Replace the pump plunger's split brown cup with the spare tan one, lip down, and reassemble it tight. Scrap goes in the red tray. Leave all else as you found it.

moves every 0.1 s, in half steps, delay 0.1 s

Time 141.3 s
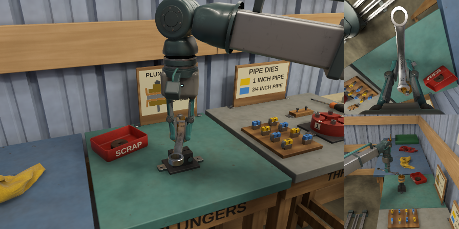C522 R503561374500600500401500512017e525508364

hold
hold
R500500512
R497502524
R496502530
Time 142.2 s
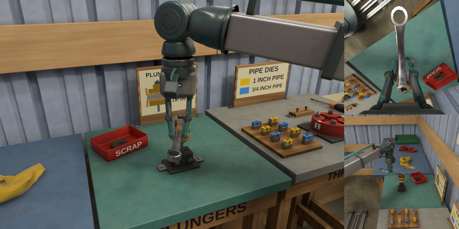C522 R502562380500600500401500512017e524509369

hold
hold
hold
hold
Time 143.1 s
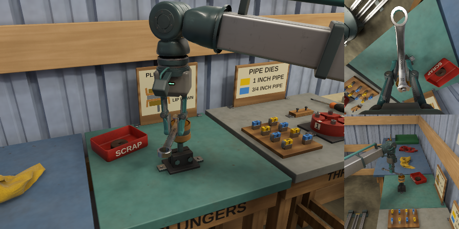C522 R499562382500600500403500524017e521509371

R464500513500546500500
R466500517500546500500
R467500518500546500500
R471500518500542500500
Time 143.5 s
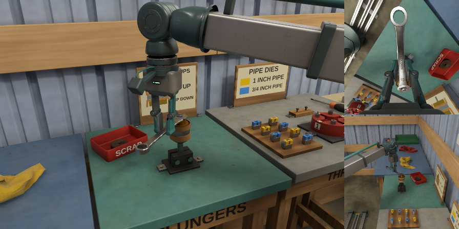C522 R493562384500600500412500548017e515509373

R473500517501538502500
R477500517501534502500
R479498516501532502500
R484498513
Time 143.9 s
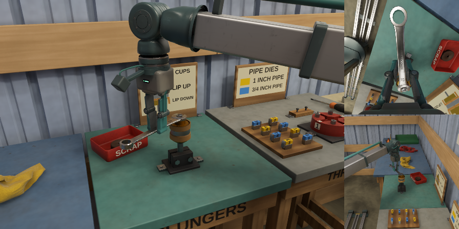C522 R489562387500600500424500565017e511509376

R490498508501514502500
hold
hold
hold
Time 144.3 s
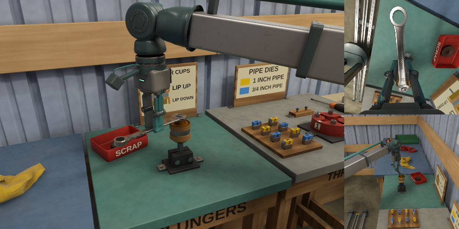C522 R487562388500600500430500572017e509509377

R500498500501498502500
R503498496501494502500
R499500489500492500500
R493500479
R484500468
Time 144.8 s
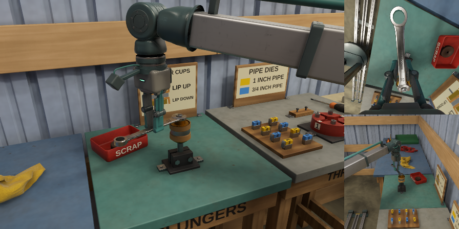C522 R487562387500600500429500570017e509509376

R480494459
R482470460
R495448471500496500500
R531450506500490500500
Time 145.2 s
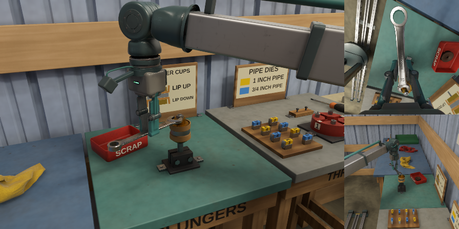C522 R484560381500600500428500569017e507505371

R566468546500482500500
R594486576500480500500
R607494587500478500500
R611504590500478500500
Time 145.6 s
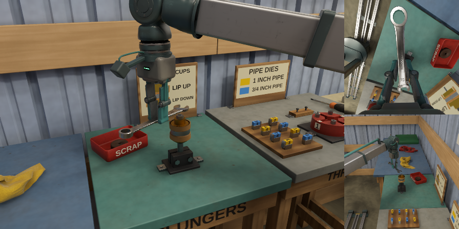C522 R492555386500600500423500564017e514502375

R609512591500476500500
R607530590500476500500
R600548586502476499500
R593570577502476499500
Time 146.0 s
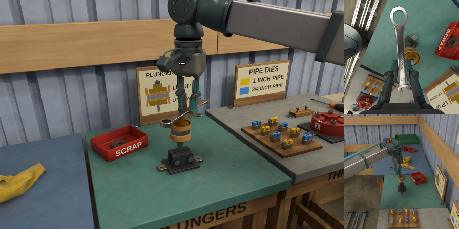C522 R510556401500600499415500553017e531504388

R584588570502476499500
R576600563500476500500
R569608558500478500500
R555616545500482500500
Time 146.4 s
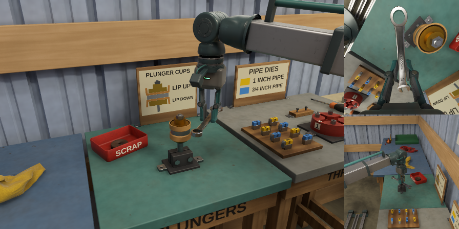C522 R524569413500600500409500541017e544515397

R541618532502488499500
R524608519
R512590509
R505568504
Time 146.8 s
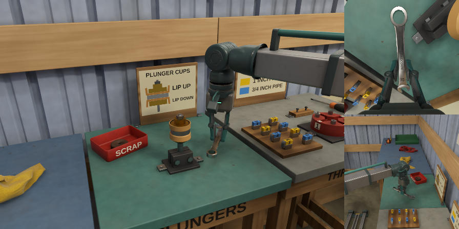C522 R532588419500600500406500533017e550532402

R500550500
R500528500
hold
hold
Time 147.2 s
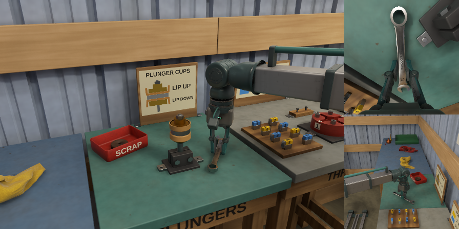C522 R532598420500600500406500533017e551540403

hold
R500502500500500500523
hold
hold
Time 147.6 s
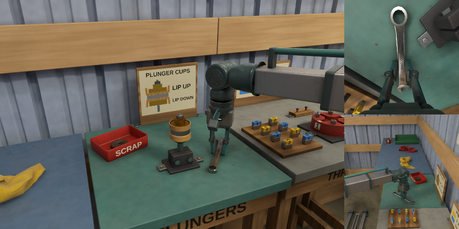C522 R532598420500600500406500533025e551540403

hold
hold
hold
R500496500
R500474500
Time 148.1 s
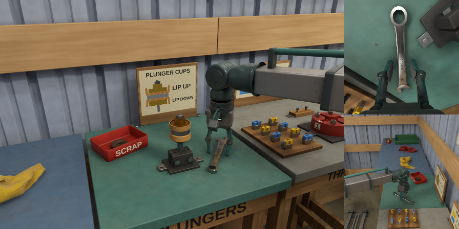C522 R532598420500600500406500533040e551540403

R500448500500500500540
R500418500500500500540
R500400500500500500540
R500386500500500500540
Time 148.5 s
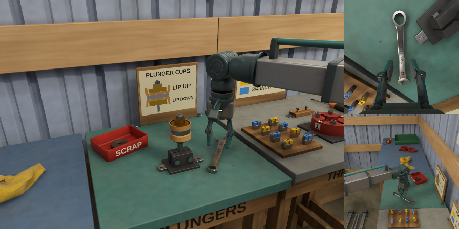C522 R532590420500600500406500533043e551535403

R500382500500500500540
R500384500500500500537
R500390500
R500404500
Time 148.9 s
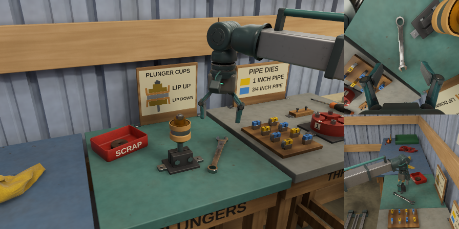C522 R532569420500600500406500533096e551515403

R500422500
R500450500
hold
hold
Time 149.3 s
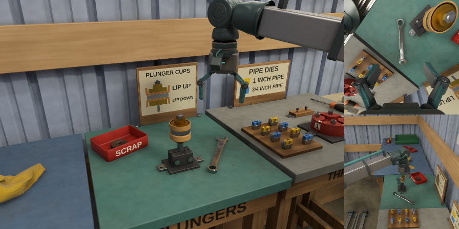C522 R532559420500600500406500533096e551507403

hold
hold
hold
hold
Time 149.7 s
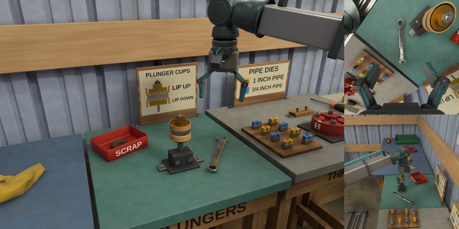C522 R532558420500600500406500533096e551506403

hold
hold
hold
hold
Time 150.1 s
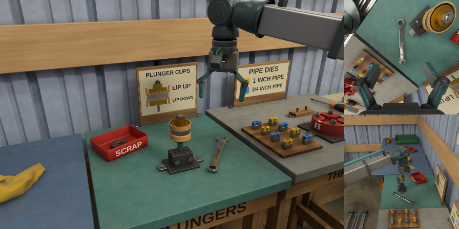C522 R532558420500600500406500533096e551506403

done
